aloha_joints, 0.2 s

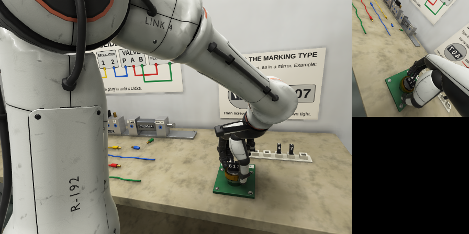R joints 40 4 119 32 55 -108, 508 -207 936, 2 -2 -100, 92 39 2, 65, tips 21 23 177, 34 109 178, 9 110 178, -14 57 94, -30 55 84. Torso joints 445. Base. Camera -80 -171 1331, 92 20 -33, 18 -98 -11
[0.698, 0.063, 2.082, 0.566, 0.964, -1.884, 0.48, 0.021, 0.023, 0.177, 0.034, 0.109, 0.178, 0.009, 0.110, 0.178, -0.014, 0.057, 0.094, -0.030, 0.055, 0.084, 0.445, 0.000, 0.000, 0.000]

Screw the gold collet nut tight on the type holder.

[0.713, 0.214, 1.897, 0.377, 1.313, -2.263, 0.48, 0.021, 0.023, 0.177, 0.034, 0.109, 0.178, 0.009, 0.110, 0.178, -0.014, 0.058, 0.093, -0.030, 0.056, 0.084, 0.445, 0.000, 0.000, 0.000]
